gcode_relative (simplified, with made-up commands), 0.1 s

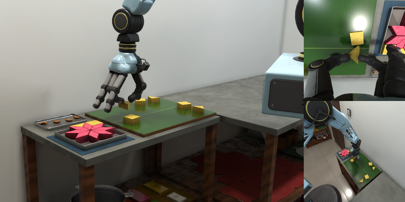R 680 -195 857, 1 3 -100, 40 92 3, 20, tips 0 -24 158, 30 100 175, 0 20 160, -30 103 173. Camera 99 906 1174, 39 -89 -24, -91 -41 2

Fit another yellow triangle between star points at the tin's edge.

G91 G1 X3.2 Y23.1 Z-0.1 A0.0 B0.0 C0.0 S5.8
M100 (index) 0.0 -1.9 0.8
